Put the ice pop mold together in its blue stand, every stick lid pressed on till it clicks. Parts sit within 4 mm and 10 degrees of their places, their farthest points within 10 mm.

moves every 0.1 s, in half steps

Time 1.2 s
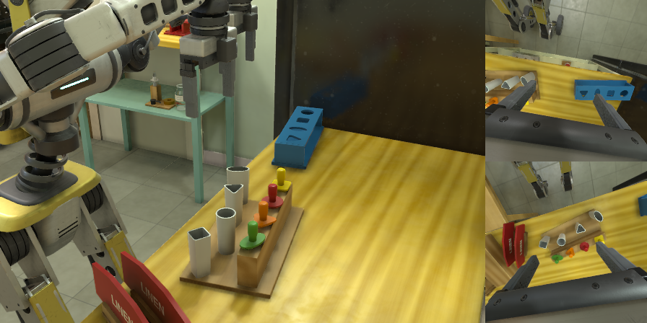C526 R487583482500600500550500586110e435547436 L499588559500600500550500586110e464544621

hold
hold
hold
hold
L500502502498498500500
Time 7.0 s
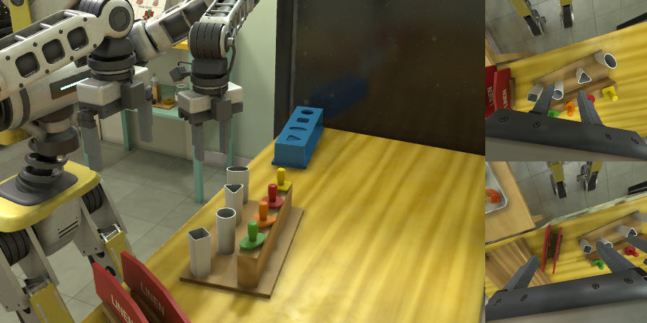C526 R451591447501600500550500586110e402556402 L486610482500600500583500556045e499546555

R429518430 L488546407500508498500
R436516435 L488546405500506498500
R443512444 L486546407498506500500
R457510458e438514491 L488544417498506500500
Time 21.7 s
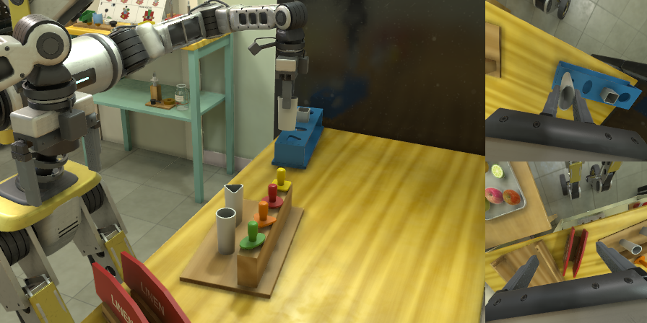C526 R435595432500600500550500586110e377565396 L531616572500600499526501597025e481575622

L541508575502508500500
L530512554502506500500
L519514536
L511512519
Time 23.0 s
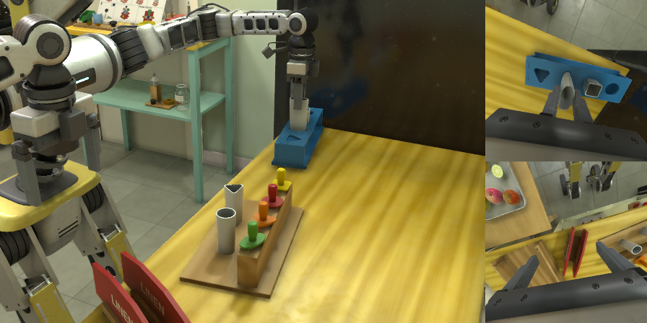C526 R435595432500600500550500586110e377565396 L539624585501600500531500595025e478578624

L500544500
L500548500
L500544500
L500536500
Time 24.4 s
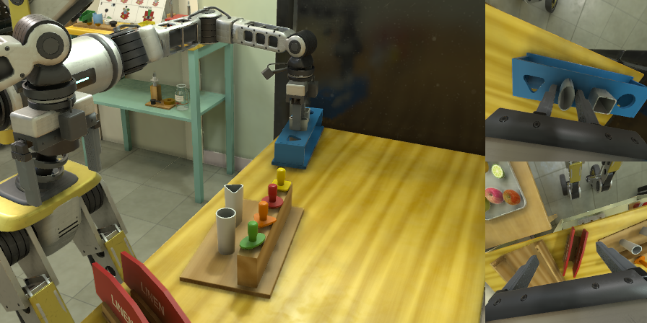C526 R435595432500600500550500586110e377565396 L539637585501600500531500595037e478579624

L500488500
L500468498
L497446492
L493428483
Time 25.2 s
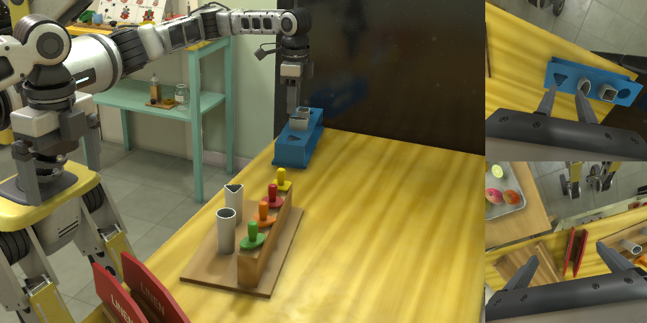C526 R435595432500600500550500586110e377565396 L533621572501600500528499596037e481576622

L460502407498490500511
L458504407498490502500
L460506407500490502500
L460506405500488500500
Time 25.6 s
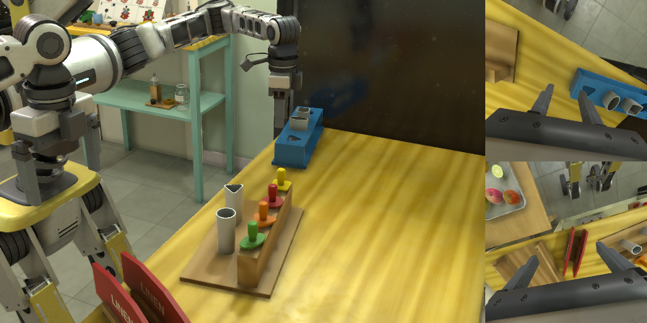C526 R435595432500600500550500586110e377565396 L524621552501600501520499598048e488571614

L460506405498488500500
L460506407498488500500e538470442
L460506407498488500500e537466434
L458506407498488500500
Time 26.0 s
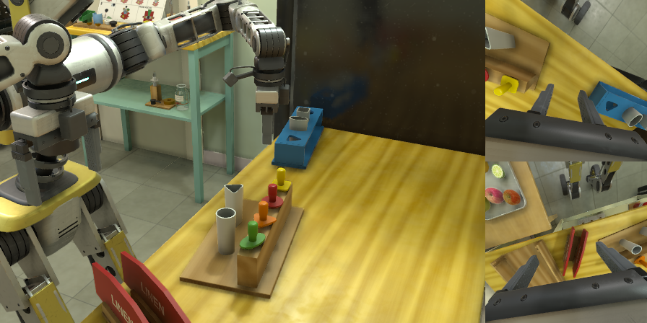C526 R435595432500600500550500586110e377565396 L515623532501600500512500599048e496564602

L458506407498488500500
L460506407500488500500
L460506407500490500500
L460506407498490502500e521484408
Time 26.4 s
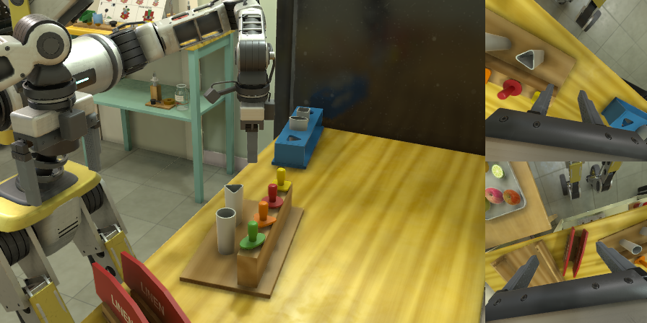C526 R435595432500600500550500586110e377565396 L506624512501600501503499600048e503560583

L463506413498490500500e513484413
L466510422498492500500e508490420
L472512437
L483514456498498500500
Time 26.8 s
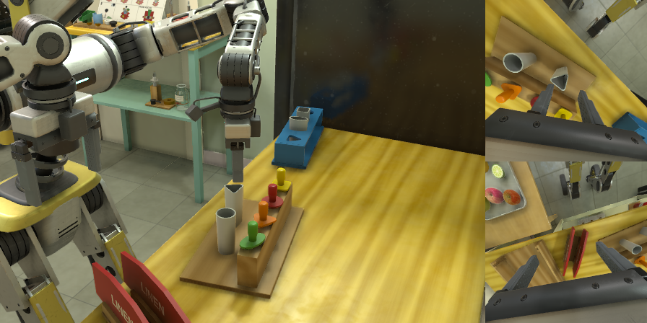C526 R435595432500600500550500586110e377565396 L498626496500600500498500600048e505558566

L490514475
L496510488
L500504498500500500500
L500502500
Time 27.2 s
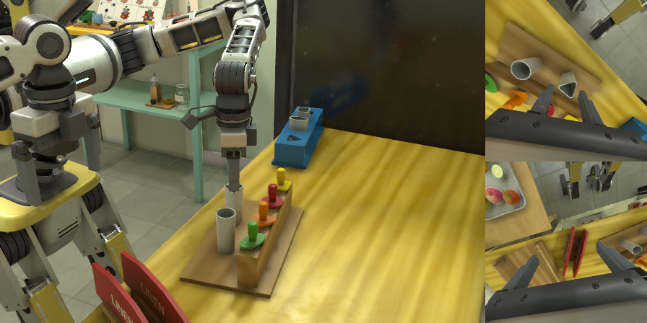C526 R435595432500600500550500586110e377565396 L497628492500600500497500600048e505559563

hold
hold
hold
L500512502
L500524502
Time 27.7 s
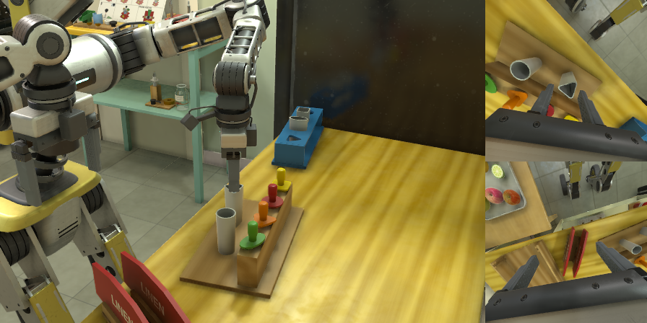C526 R435595432500600500550500586110e377565396 L497629492500600500497500600048e505559562

L500532502
L500534502
L498528500
L500520500
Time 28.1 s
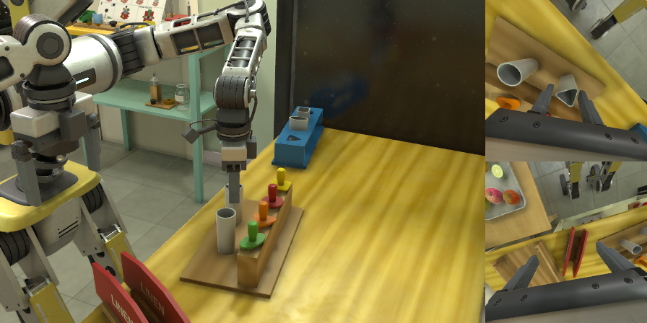C526 R435595432500600500550500586110e377565396 L497636493500600500497500600048e506563562

L500510500
hold
hold
L500500500502500500480
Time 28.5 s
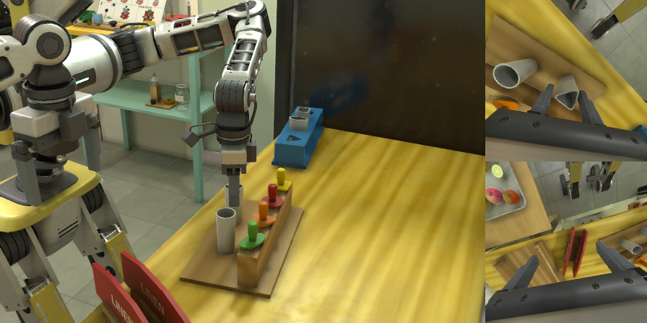C526 R435595432500600500550500586110e377565396 L497637493500600500497500600047e506563562

hold
L500500500500500500500
hold
L500500500500500500492
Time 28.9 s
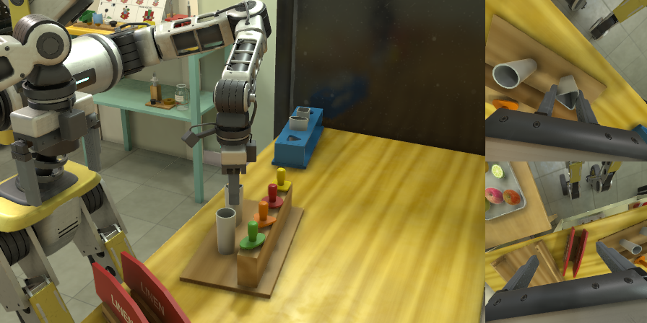C526 R435595432500600500550500586110e377565396 L497637493500600500497500600034e506563561

hold
hold
L500478500
L500454500e493474507
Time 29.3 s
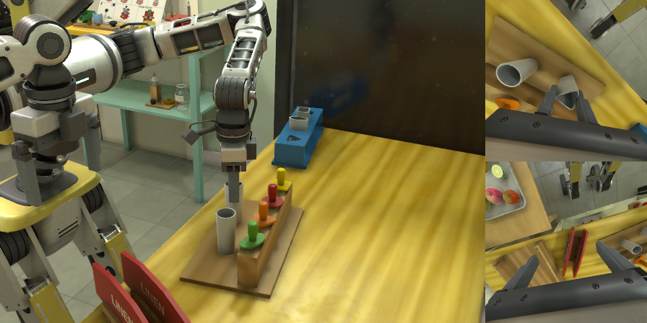C526 R435595432500600500550500586110e377565396 L497634493500600501497499600034e506563561

L500426500e490462512
L503414506e489460518
L517422534500490500500e488470544
L532444566500478500500e489482572
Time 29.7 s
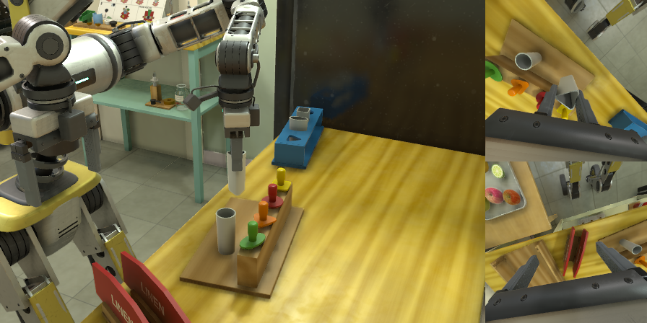C526 R435596432500600500550500586110e377565396 L499618497501600500492500600034e504555567

L539468583500470502500e489498587
L541488587500464500500e486506585
L541500583502462500500e483512579
L538500577500460500500e482516571
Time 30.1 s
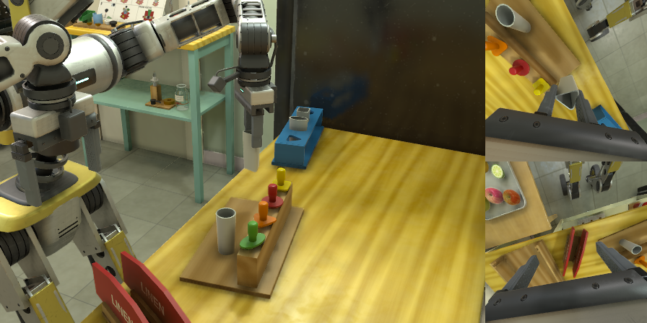C526 R435596432500600500550500586110e377565396 L508615515500600500467500594034e501556585

L535502576500460500500e479516566
L535502574502462500500
L535502572502462500500
L535500570500462500500
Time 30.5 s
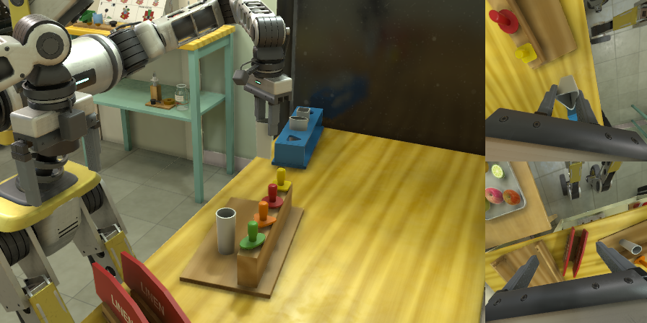C526 R435595432500600500550500586110e377565396 L516616530500600500441500581034e497560598

L535502572500462500500
L535502572502460500500
L535502572502460500500
L535502574500462500500
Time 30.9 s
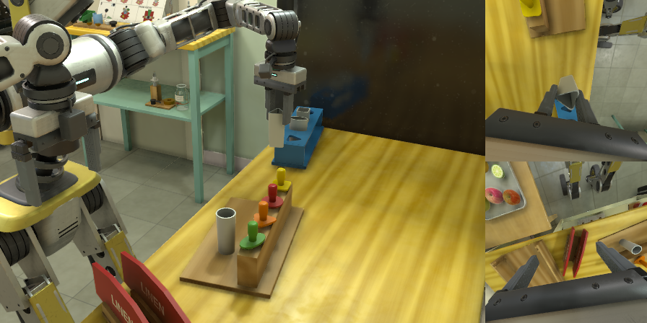C526 R435595432500600500550500586110e377565396 L523616546500600500420500560034e492565609

L538502579500462500500e470516541
L538502581500462500500e473518534
L538502577502466500500e476522530
L535506572502472500500e481520523
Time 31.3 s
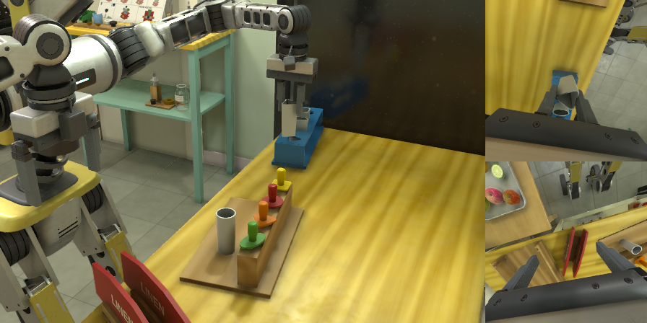C526 R435595432500600500550500586110e377565396 L532617562500600500407500537034e486570616

L529510556502480498500
L518514538500490500500
L509514519500496500500
L503508506
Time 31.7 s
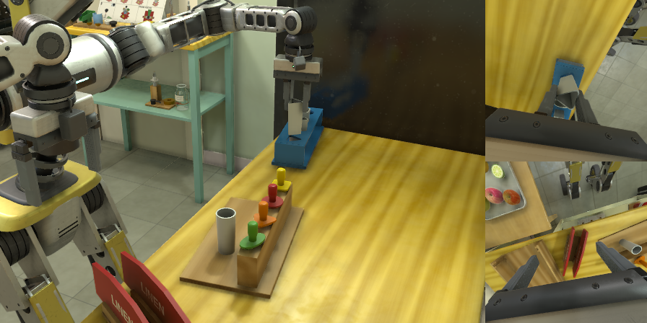C526 R435595432500600500550500586110e377565396 L535619570500600500405500530034e484572619

hold
L500500500
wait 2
L500508500
L498518500
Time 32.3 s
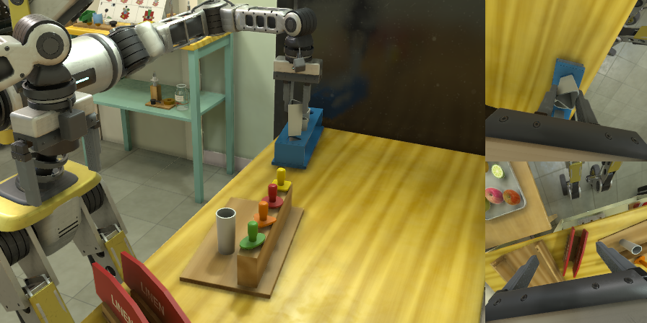C526 R435595432500600500550500586110e377565396 L535621570500600500405500530034e484573619

L498530500502500502500
L500538500
L500544500500500500500
L498548500
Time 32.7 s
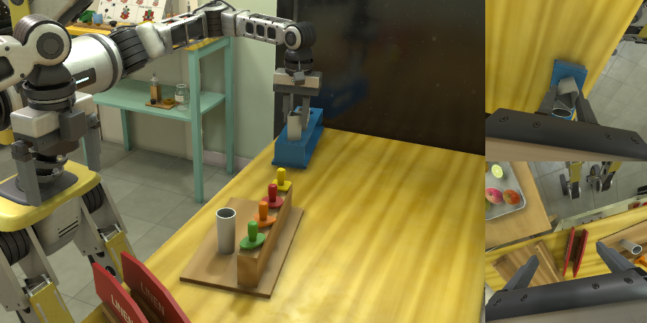C526 R435595432500600500550500586110e377565396 L535629570499600501405499530034e484574619

L500546500
L502538500
L500526500
L498516500
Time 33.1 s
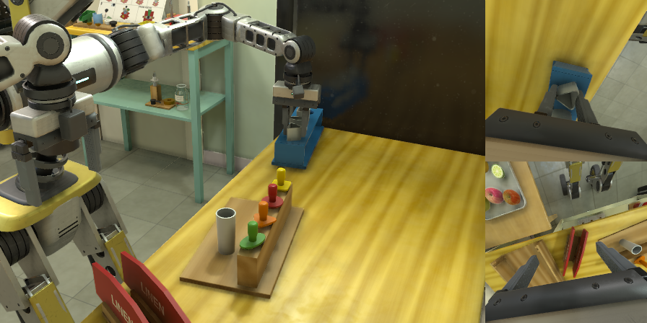C526 R435595432500600500550500586110e377565396 L535636570499600501405499530034e484575619

hold
hold
hold
L502500500500500500512
hold
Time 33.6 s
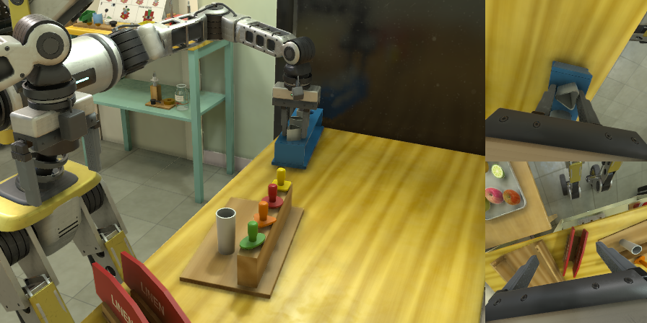C526 R435595432500600500550500586110e377565396 L535637570499600501405499530046e484576619

L500500500
hold
L500488500
L500468500
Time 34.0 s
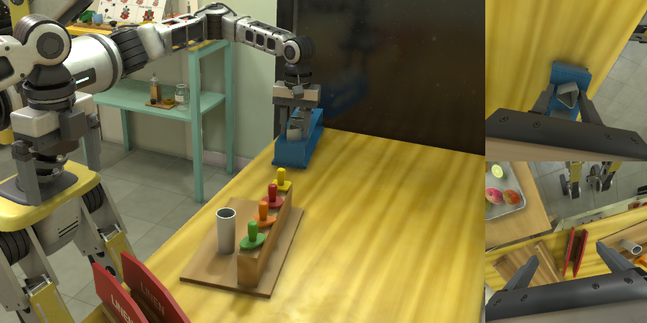C526 R435595432500600500550500586110e377565396 L535635570499600501405499530046e484576619

L497446494
L491428483
L484434458500504500500e514474484
L471458427500508500500e522464472
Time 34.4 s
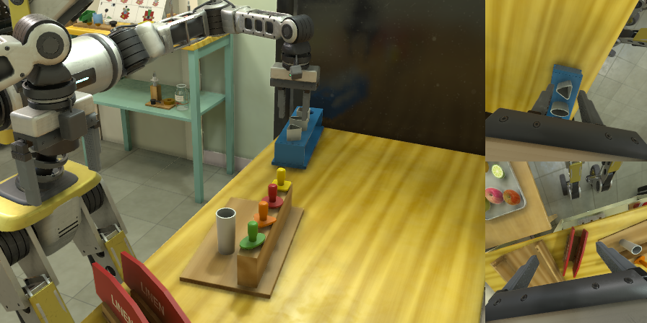C526 R435595432500600500550500586110e377565396 L532622564500600501405500532046e485573618

L464482406500512500500e531468463
L461496401500512500500e536470454
L459504399500514500503e537470448
L459506399500514500500e538468440
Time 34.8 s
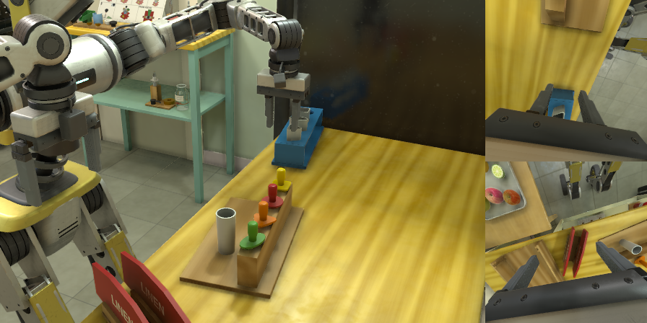C526 R435596432500600500550500586110e377565396 L523621542500600501409500541049e492565609

L458508397498516500500
L461508399498516500500
L461506399498516500500
L461506399498516500500
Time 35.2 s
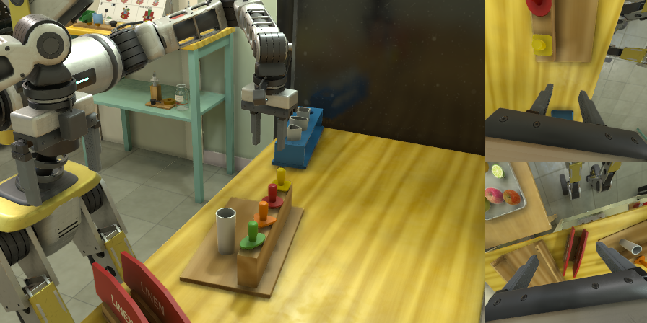C526 R435595432500600500550500586110e377565396 L514623521500600501414500552049e499560593

L461506399498516500500e525478409
L461506399498516500500
L459506399500516500500
L459506399500516500500
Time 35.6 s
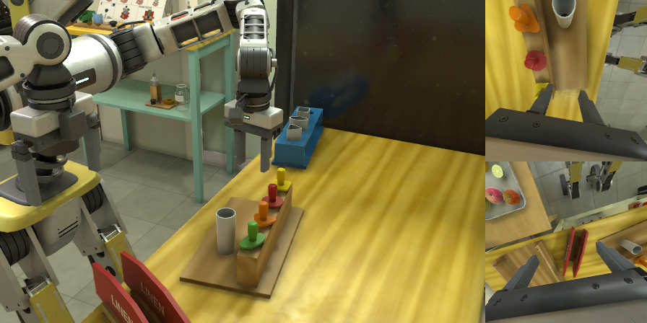C526 R435595432500600500550500586110e377565396 L505624499500600501421499561049e504557573

L461506399498516500500e501492401
L461506399498514500500e495496402
L462506405498512500500
L467508414498510500500
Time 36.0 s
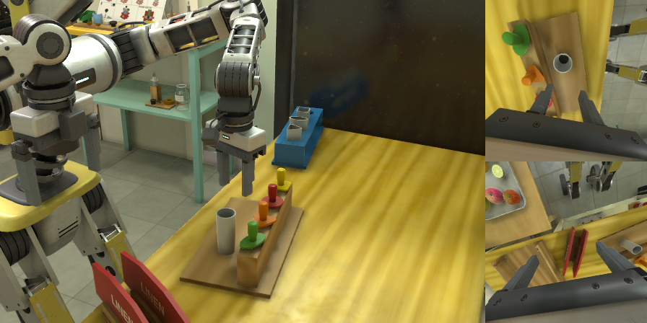C526 R435595432500600500550500586110e377565396 L497625478500600500428500569049e503556551

L474512433500508500500
L481514454
L490514473
L496510488498500498500
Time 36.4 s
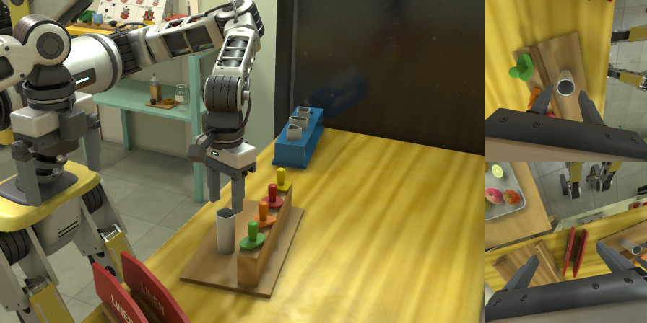C526 R435595432500600500550500586110e377565396 L493628469500600501429499571049e501559540

L500506498
L500504500
hold
hold
hold
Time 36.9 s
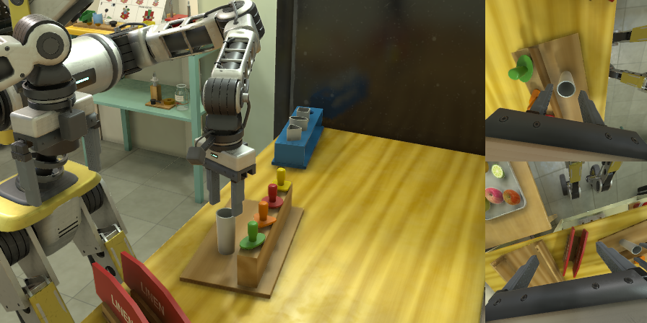C526 R435595432500600500550500586110e377565396 L493629469500600500429500571049e501559540

L500510502
L500522502
L500532502500502502500
L500534500
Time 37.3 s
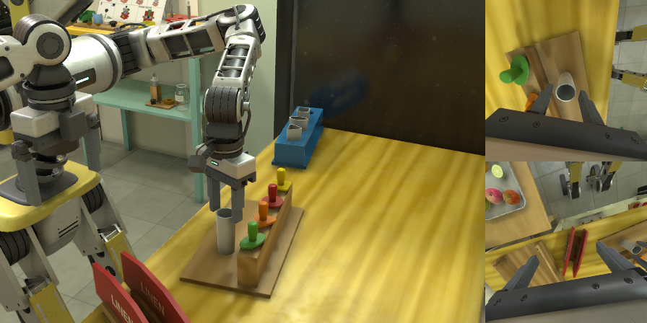C526 R435595432500600500550500586110e377565396 L493634470500600500430500571049e501562539

L500528500e499506492
L500518498e499504494
L500508500e500502498
hold
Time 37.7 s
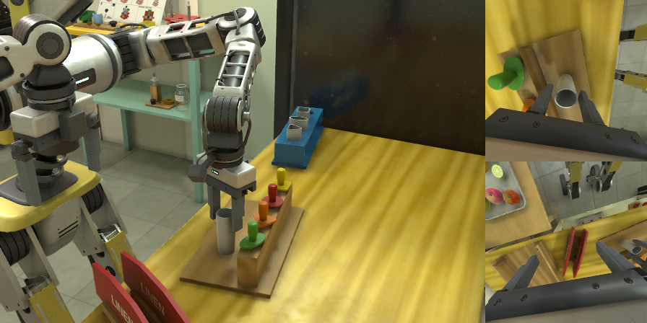C526 R435596432500600500550500586110e377565396 L493637470500600500430500571049e501563539

L500500500
L500498500500500500481
hold
L500500500
hold
hold
L500500500500500500490
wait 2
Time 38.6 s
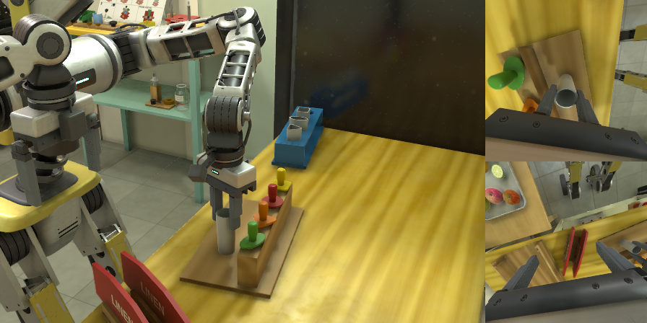C526 R435595432500600500550500586110e377565396 L493637470500600500430500571037e501563539

L500478500
L500454500
L500428498
L503414506
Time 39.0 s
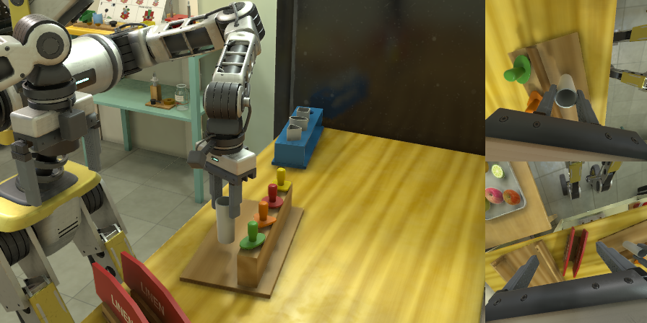C526 R435595432500600500550500586110e377565396 L493629469500600500430500571037e501559540

L513420532500498500500
L524438565e506466568
L531460588500496500500e509476588
L535478598502496500500e508488598
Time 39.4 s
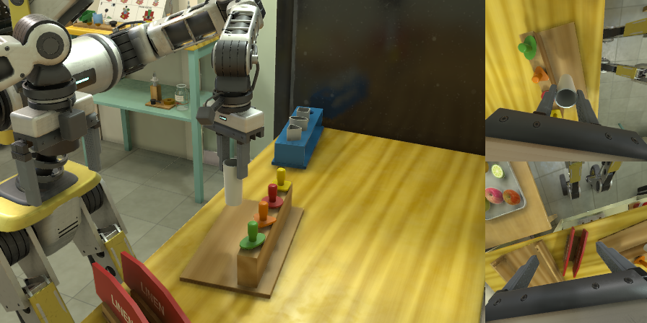C526 R435595432500600500550500586110e377565396 L498615481500600499429500570037e502552553

L535490602502496500500e505498600
L535492602502494502500
L535492602500494500500
L537494602500494500500
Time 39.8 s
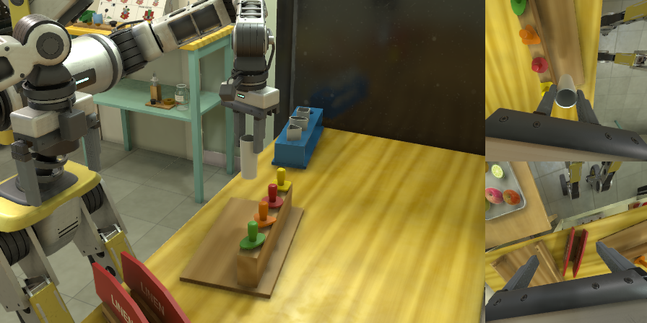C526 R435595432500600500550500586110e377565396 L506613503500600500426500567037e502553575

L537494602502494500500
L537494602502494500500e477518588
L537494602502494500500e470518585
L537492602500494500500e468524582
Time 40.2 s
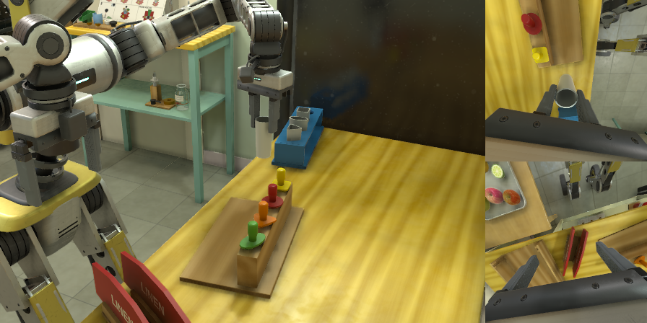C526 R435596432500600500550500586110e377565396 L514611524500600500423500564037e498558595

L535492602500494500500e466530574
L535494602502494500500e464534570
L537494602502494500500e464534560
L537492602502494500500e464532554
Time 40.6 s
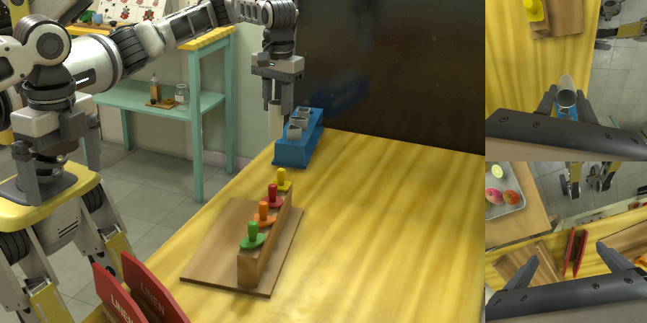C526 R435596432500600500550500586110e377565396 L522610546500600499420500561037e490565610

L537494602502494500500e465532548
L537494602502494500500e466530541
L537494602500494500500e470528533
L537492602500494500500e472526528
